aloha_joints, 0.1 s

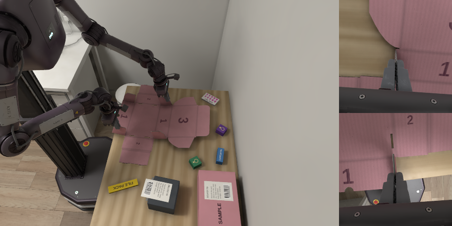R joints -16 24 -45 108 14 -75 46, 286 -92 79, 15 -4 -99, -18 -98 1, 2. L joints 20 9 -32 65 -26 -61 45, 543 89 66, 26 -4 -96, -18 -98 0, 2. Torso joints 919. Base. Camera 505 -767 1014, 3 62 -78, 100 -5 0
[0.348, 0.159, -0.555, 1.139, -0.454, -1.060, 0.784, 0.02, -0.278, 0.412, -0.782, 1.884, 0.247, -1.317, 0.802, 0.02, 0.919, 0.000, 0.000, 0.000]

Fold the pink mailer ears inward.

[0.284, 0.241, -0.633, 1.262, -0.357, -0.978, 0.791, 0.00, -0.329, 0.231, -0.549, 1.843, 0.084, -1.425, 0.696, 0.00, 0.919, 0.000, 0.000, 0.000]
